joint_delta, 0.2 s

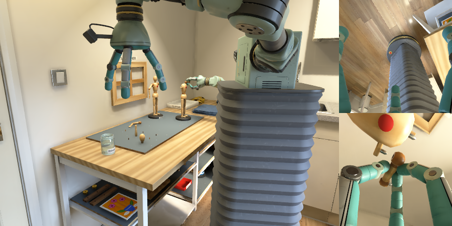R joints 149 142 -124 103 -124 23 164, 349 -726 304, 89 -45 -3, 2 -3 100, 9, tips 0 -19 146, 9 6 143, -5 6 144. L joints 121 67 -105 88 -126 131 -52, 455 473 406, -1 1 -100, 91 -42 -1, 142, tips 0 82 147, 71 -41 147, -71 -41 147. Torso joints 485. Base. Camera 310 989 475, 10 -96 -24, -99 -11 0

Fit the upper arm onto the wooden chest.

R499499499497504496497491t500507497i499498499m504495497 B500500500
